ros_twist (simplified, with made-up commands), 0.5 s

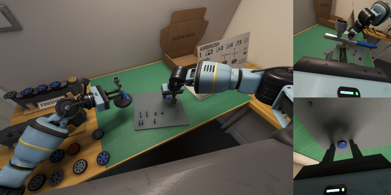R 577 -235 823, 27 -3 -96, 9 100 0, 46. L 539 33 961, 37 -90 -22, -92 -38 1, 13. Base. Head -11 50. Camera 173 -15 1343, 62 -13 -77, -20 -98 0

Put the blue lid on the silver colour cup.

right_twist: {linear: {x: 0.001, y: -0.001, z: -0.001}, angular: {x: 0.00, y: -0.01, z: 0.00}}
right_gripper: {position: 0.000}
left_twist: {linear: {x: 0.000, y: 0.000, z: 0.000}, angular: {x: 0.00, y: 0.00, z: 0.00}}
left_gripper: {position: 0.000}
cmd_vel: {linear: {x: 0.000, y: 0.000}, angular: {z: 0.000}}
head: {pan: 0.00, tilt: 0.00}
